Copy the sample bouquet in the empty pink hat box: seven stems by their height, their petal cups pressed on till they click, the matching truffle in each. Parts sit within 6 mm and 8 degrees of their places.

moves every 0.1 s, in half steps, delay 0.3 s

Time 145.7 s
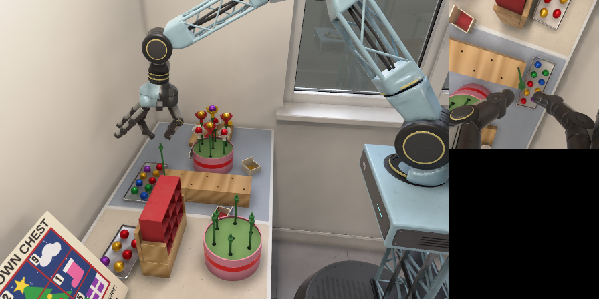C533 R450628477490600499402490486028t500473676i530622659m500524678r470623658e563514482

R500550498t500505500m500496500
R500540498e488516510
R500522500t500504500i500503497m500496500
Rt500503499i500503498m500495499r500501499
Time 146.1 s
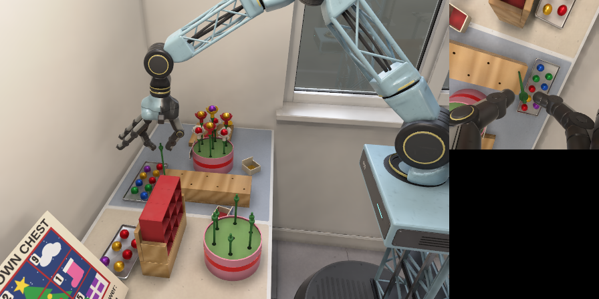C533 R450640476491600498401491486027t500474676i530622660m500524678r470623658e560518483

Rt500501500i500504497m500500501
Rt500502500m500498500
Rt500506498i500499501m500491497r500499500
Rt500502500i500500499m500497500r500502498
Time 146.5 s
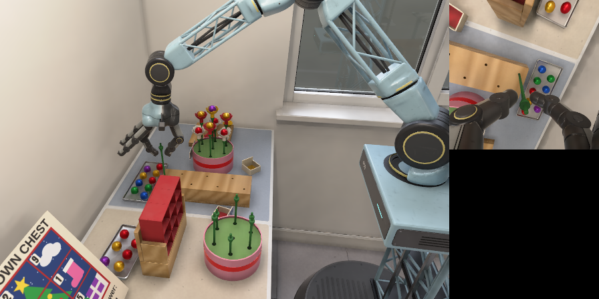C533 R450644476491600498401490486017t500478675i530622659m500518677r470623659e558520484

Rt500503501m500497501
Rm500499502
Rt500503501m500496501
Rt500505500m500495500
